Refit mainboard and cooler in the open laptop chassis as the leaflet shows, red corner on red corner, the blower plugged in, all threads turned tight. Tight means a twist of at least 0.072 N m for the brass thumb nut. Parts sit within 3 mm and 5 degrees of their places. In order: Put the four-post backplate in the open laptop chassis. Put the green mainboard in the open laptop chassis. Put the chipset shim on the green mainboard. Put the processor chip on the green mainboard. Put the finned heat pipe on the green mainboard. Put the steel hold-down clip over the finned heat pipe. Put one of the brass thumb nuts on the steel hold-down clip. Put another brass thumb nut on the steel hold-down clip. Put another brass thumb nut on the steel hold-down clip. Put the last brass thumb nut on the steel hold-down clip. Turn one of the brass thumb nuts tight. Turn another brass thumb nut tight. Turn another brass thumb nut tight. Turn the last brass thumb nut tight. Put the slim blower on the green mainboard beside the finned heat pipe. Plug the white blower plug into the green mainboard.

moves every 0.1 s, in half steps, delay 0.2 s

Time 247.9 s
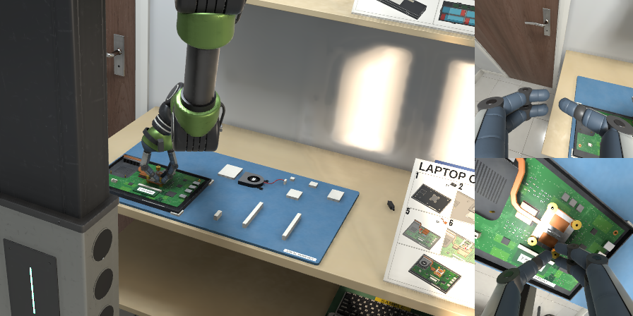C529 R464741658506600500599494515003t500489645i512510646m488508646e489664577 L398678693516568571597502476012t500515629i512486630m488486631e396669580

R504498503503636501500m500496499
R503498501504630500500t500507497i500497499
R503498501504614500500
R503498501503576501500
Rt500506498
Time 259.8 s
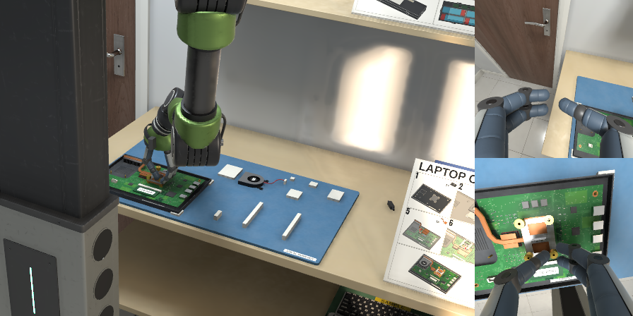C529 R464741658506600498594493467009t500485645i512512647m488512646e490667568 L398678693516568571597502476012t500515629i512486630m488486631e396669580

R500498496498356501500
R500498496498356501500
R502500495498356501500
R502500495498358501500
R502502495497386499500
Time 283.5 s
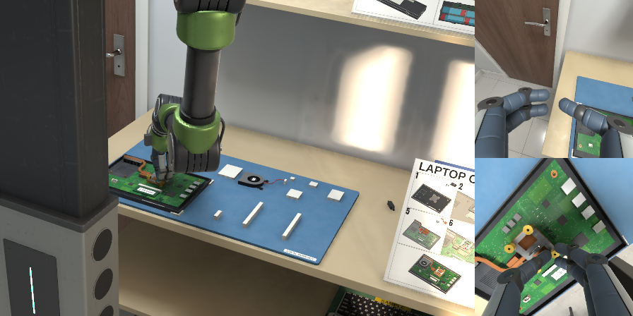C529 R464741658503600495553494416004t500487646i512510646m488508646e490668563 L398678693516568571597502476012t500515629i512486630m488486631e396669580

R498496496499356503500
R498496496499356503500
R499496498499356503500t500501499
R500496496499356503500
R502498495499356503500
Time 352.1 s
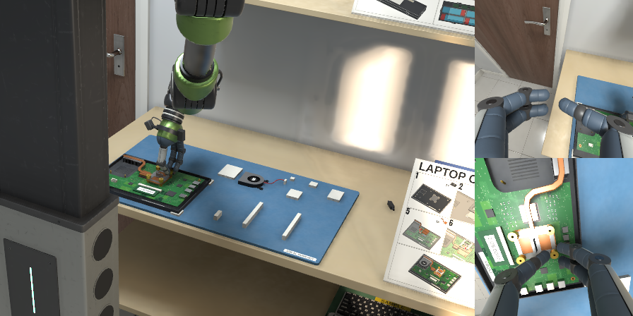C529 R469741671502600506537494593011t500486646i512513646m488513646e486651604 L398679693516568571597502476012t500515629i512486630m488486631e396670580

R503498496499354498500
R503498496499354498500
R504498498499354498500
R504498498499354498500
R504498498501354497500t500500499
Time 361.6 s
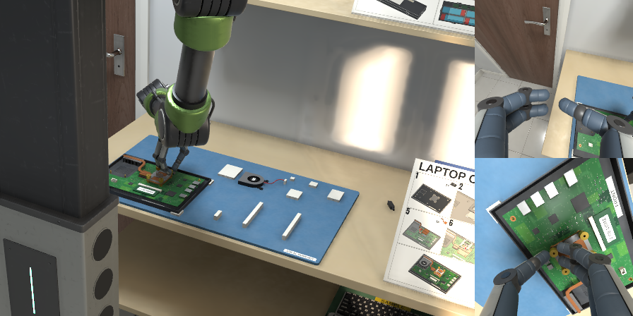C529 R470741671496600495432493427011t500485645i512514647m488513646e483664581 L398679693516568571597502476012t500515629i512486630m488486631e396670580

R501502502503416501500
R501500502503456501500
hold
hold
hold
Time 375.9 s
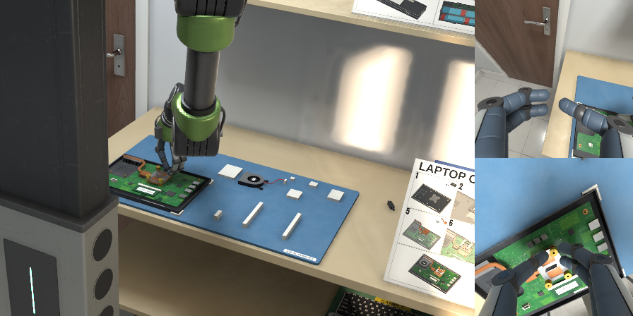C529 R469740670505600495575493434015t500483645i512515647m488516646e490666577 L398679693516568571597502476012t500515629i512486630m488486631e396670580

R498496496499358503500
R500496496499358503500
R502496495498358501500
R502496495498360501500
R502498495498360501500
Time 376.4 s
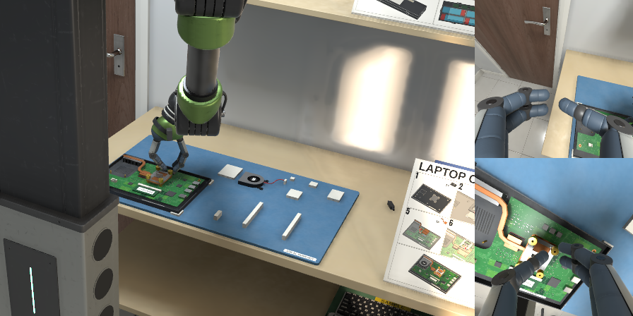C529 R469739670506600502595494530015t500483645i512515647m488516646e490659592 L398679693516568571597502476012t500515629i512486630m488486631e396670580

R502498495498360501500
R502498495500358500500
R502496495500360500500
R502498495500360500500
R503498496500360500500
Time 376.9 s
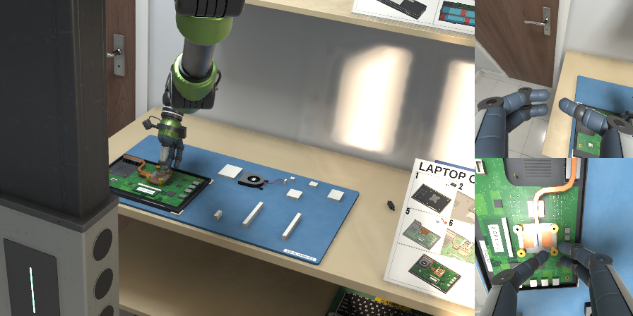C529 R469739670502600506524494597015t500483645i512515647m488516646e485650605 L398679693516568571597502476012t500515629i512486630m488486631e396670580

R503498496501358502500
R503498496501358502500
R504498495504360503500
R504500495502360504500
R504500495502360504500
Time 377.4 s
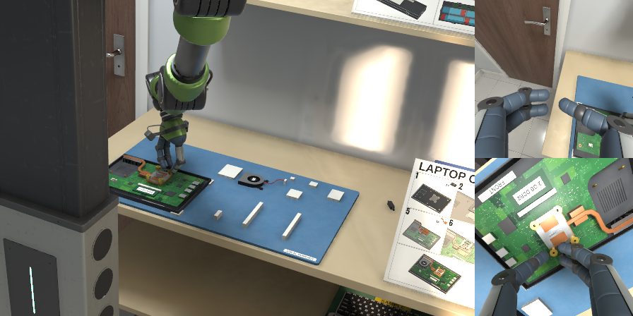C529 R469739670494600505429492570015t500483645i512515647m488516646e480652601 L398679693516568571597502476012t500515629i512486630m488486631e396670580

R504500495500358504500
R505500497501358506500
R508502498499358507500
R509506500497360506500
R507508501498384505500
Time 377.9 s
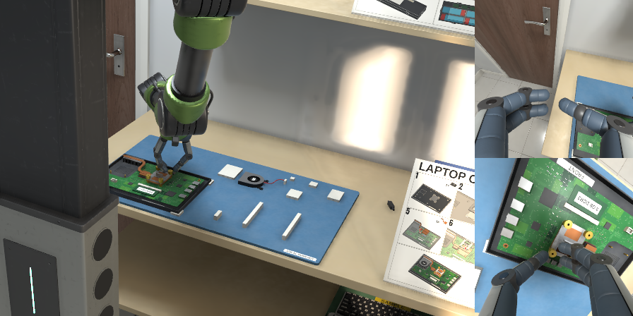C529 R470739670489599496404488476015t500483645i512515647m488516646e482661587 L398679693516568571597502476012t500515629i512486630m488486631e396670580

R505508502499428503500
R504510498
R501508497
R500508496
hold
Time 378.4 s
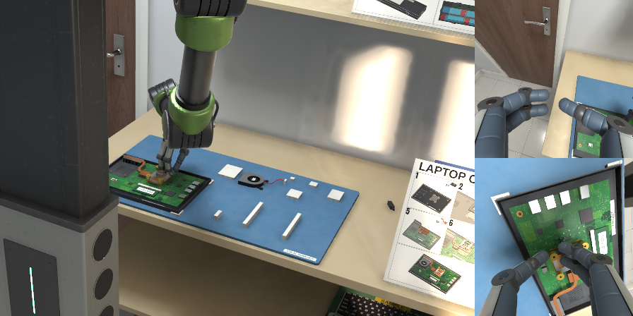C529 R471741670492599487444484419015t500483645i512515647m488516646e485664581 L398679693516568571597502476012t500515629i512486630m488486631e396670580

R501502497
hold
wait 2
R502500499t500505500i500494500m500495500
R501500502
Ri500494500m500495500
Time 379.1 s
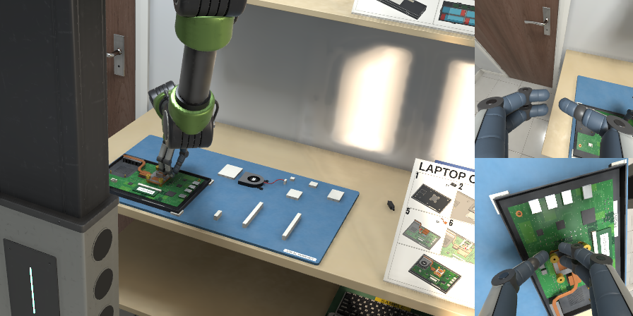C529 R471742670492599487444484418015t500483645i512515647m488516646e485664581 L398679693516568571597502476012t500515629i512486630m488486631e396670580

Rt500505500i500494500m500499500
Rt500499500i500494500
R501500497t500503498i500497498m500496498
Rt500510495i500493496m500489496
Rt500517492i500490494m500485494
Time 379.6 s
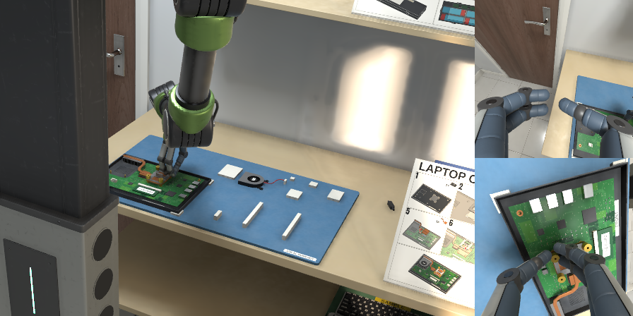C529 R471742671492599487444484418005t500488646i512507647m488514647e485663582 L398679693516568571597502476012t500515629i512486630m488486631e396670580

Rt500517491i500490494m500484493
Rt500515492i500493496m500483493
Rt500515493
Rt500512495i500497499m500484494
Rt500506498i500502501m500489496
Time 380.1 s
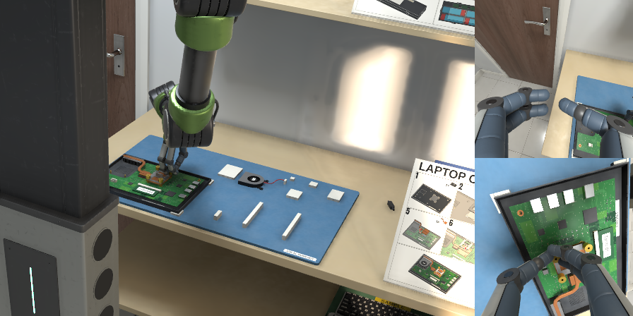C529 R471743671491599487444484418000t500491644i512499642m488513647e485663582 L398679693516568571597502476012t500515629i512486630m488486631e396670580

Rt500504499i500503502m500491497
hold
hold
R501498497501510502500t500506498
R501498497501522502500
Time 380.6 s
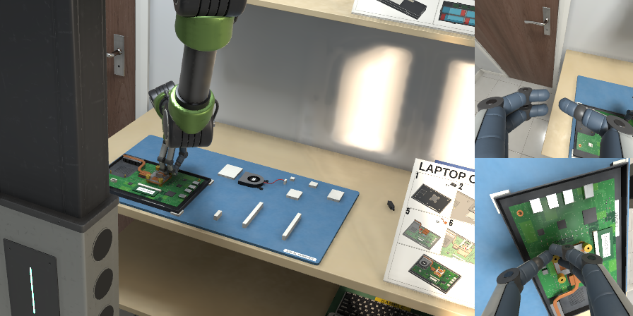C529 R471743670491599487444484418000t500490645i512502644m488512647e485663582 L398679693516568571597502476012t500515629i512486630m488486631e396670580

R500498496500532500500
R500498496500536500500
R500500496500536500500
R500500496500536500500
R499498494500536500500t500507497m500490496
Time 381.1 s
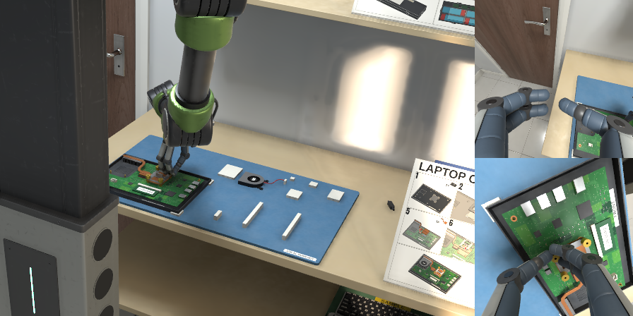C529 R471742670489599489431484430001t500490645i512502644m488513647e485663583 L398679693516568571597502476012t500515629i512486630m488486631e396670580

R500498496500534500500t500508497i500499500m500489496
R500498496500524500500t500510495i500497498m500487495
Rt500512494i500496498m500486494
Rt500514494i500495498m500485494
Rt500515493i500494498m500484493
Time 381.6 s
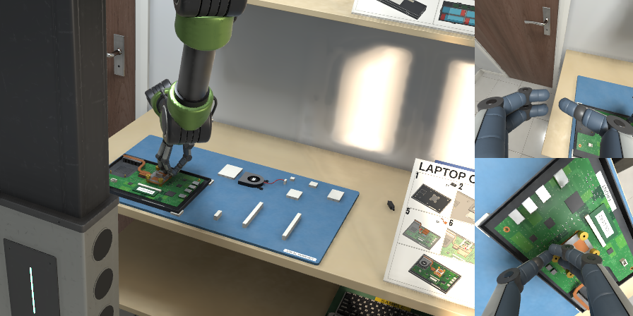C529 R471743670486599492417484447000t500490645i512501643m488512647e484662584 L398679693516568571597502476012t500515629i512486630m488486631e396670580

Rt500516492i500494497m500482492
hold
Rt500523486i500489493m500476488
Rt500526484i500487492m500474486
Rm500473486
Rt500525485
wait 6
R500498496500510500500
R499498494500520500500
R497498495500528500500
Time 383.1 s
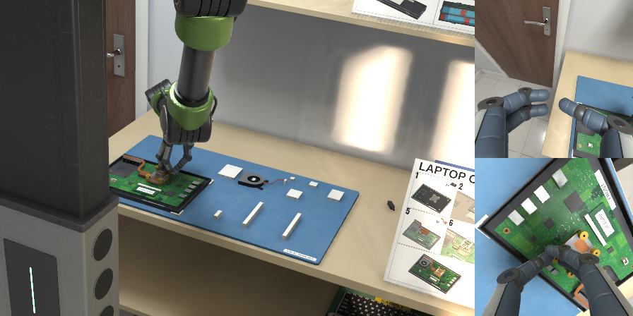C529 R471743670486599492416484448000t500492644i512496641m488512647e484662584 L398679693516568571597502476012t500515629i512486630m488486631e396670580

R497498495499530498500
R498498496500522500500
hold
R499498498500504500500
Rt500524486m500472485
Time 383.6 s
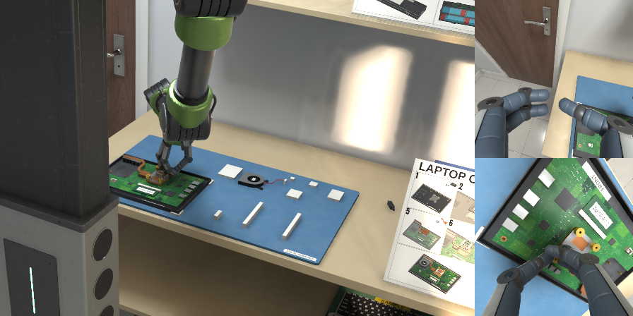C529 R471743670485599494408484463000t500492643i512496641m488512647e483661586 L398679693516568571597502476012t500515629i512486630m488486631e396670580

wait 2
Rt500513494i500495497m500485494
Rt500501500i500499500m500499500
Rt500499500i500501500m500501500
Rt500498500i500503500m500503500
Rt500497499i500504499m500503499
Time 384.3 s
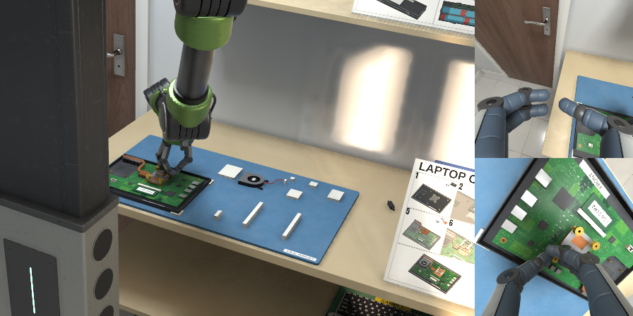C529 R471742670485599494408484465000t500489644i512497642m488513647e483661586 L398679693516568571597502476012t500515629i512486630m488486631e396670580

Rt500499499i500504500m500503499
Rm500502500
Rm500500501
R501498497500486500500
R502496499500464500500t500501500m500499500
R503494501500442500500
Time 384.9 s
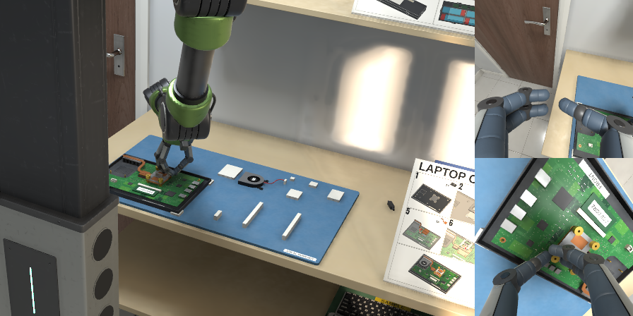C529 R470743670485599494408484465004t500487644i512501642m488516647e483661586 L398679693516568571597502476012t500515629i512486630m488486631e396670580

R503494501500430500500
R503496501503424501500
R503498501503424501500
R502498504503424501500
R501502502500424500500
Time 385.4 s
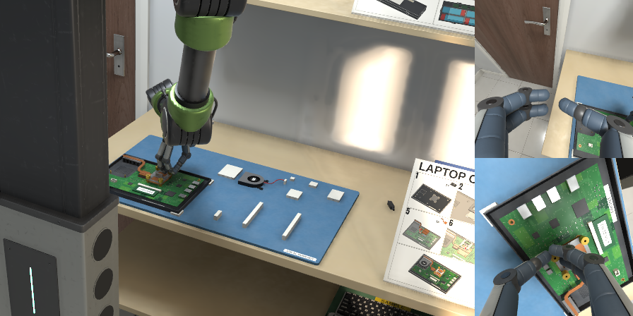C529 R471742670489599488432484429004t500488644i512501642m488515647e484663583 L398679693516568571597502476012t500515629i512486630m488486631e396670580

R501502502500438500500
R503504501500462500500
R502502499
hold
hold
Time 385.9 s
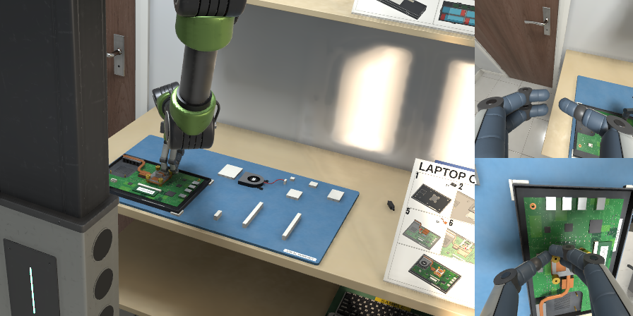C529 R471742671495599485468484406003t500488644i512501642m488516647e486664581 L398679693516568571597502476012t500515629i512486630m488486631e396670580

hold
Rt500501502i500505505m500494500
R502498495500498500500
Rt500502502i500503504m500499500
Rt500504499i500499500m500495498
Rt500515492i500490495m500486494
